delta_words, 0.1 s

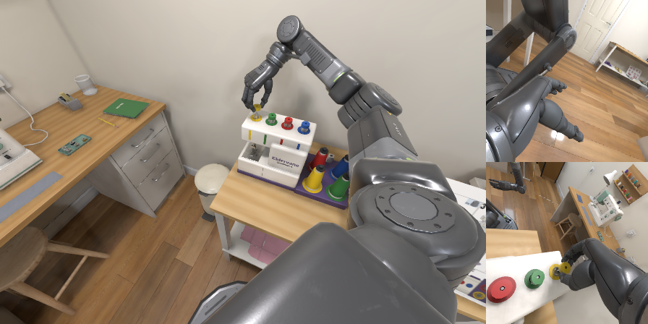R 53 374 570, 0 100 0, -91 0 -42, 19, tips 14 31 124, 24 65 125, 6 64 125, -11 43 56, -22 42 51. L -219 879 -345, 12 47 -88, -99 3 -12, 96, tips 15 12 123, 21 -106 124, 4 -106 125, -13 -107 122, -28 -104 102. Base. Head -37 49. Camera 1419, 1 76 65, 100 -1 0

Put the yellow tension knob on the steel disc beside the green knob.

R down 3 tipnear 1 tipleft 1 close 15t503524491i498486495m500489496r500500500l500500500 L right 0 B500500500
